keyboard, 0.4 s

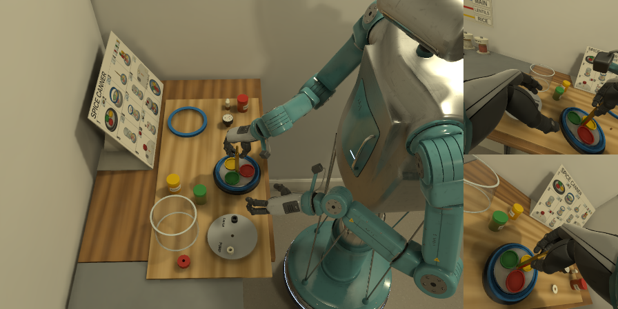R 9 1053 825, -3 100 5, -92 -5 40, 14, tips 14 33 125, 24 63 125, 6 60 125. L 82 1028 658, -43 57 69, 85 0 53, 80, tips 15 0 125, 21 -94 126, 4 -94 125. Base. Camera 1180, -1 79 62, 100 1 0

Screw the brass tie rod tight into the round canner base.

R> w1 q44 z13 thumb 1 0 0 index 0 -1 0 middle 0 1 1
